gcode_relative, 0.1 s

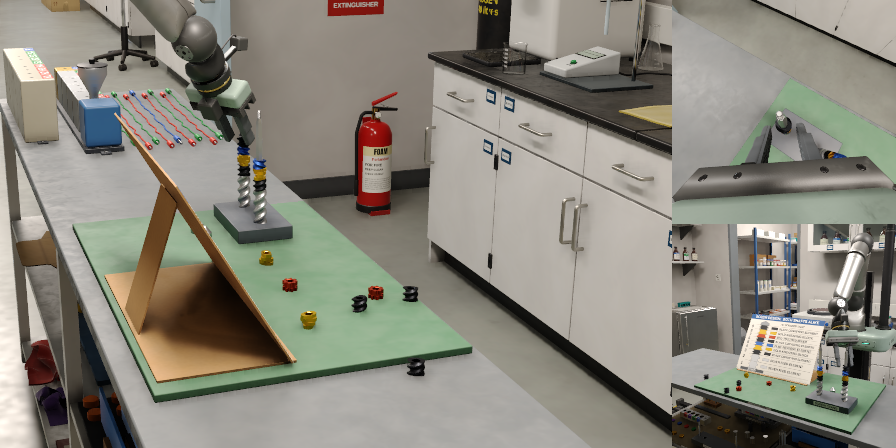R 640 184 177, 42 32 -85, 60 -80 0, 35. Base. Camera 97 -1694 661, 35 88 -32, 93 -36 1

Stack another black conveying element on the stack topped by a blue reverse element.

G91 G1 X-13.3 Y-18.8 Z4.7 A0.2 B-0.1 C0.0 S34.9
